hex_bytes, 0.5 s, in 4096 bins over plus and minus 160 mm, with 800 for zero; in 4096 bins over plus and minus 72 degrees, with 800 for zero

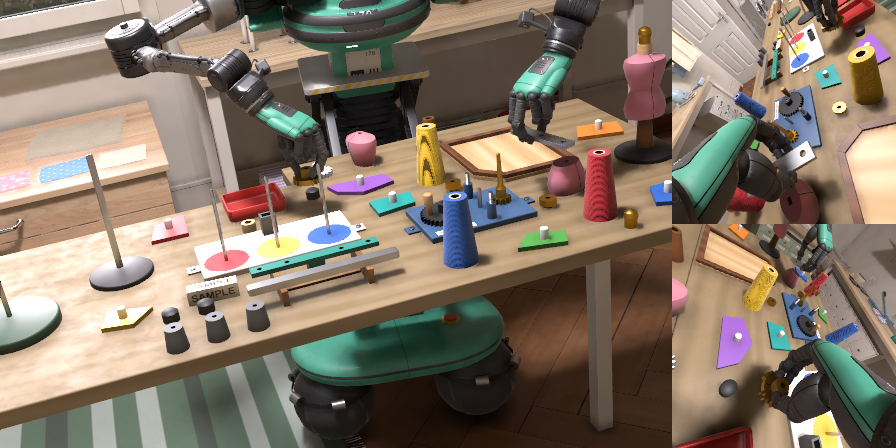R -142 588 1518, 0 100 -1, 95 0 -30, 15, tips 15 33 123, 23 62 125, 6 63 124, -10 42 56, -22 41 51. L 265 563 1481, -1 100 0, 80 0 59, 20, tips 15 -28 124, 24 -63 125, 6 -64 125, -10 -43 56, -22 -41 51. Camera 671, -6 42 91, 99 14 0

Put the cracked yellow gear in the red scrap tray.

83E30784A7FF7FE769FE7800800800800800800800800800800800800800800800800801800800800800F0E800800800800800800800800800800800800800800800
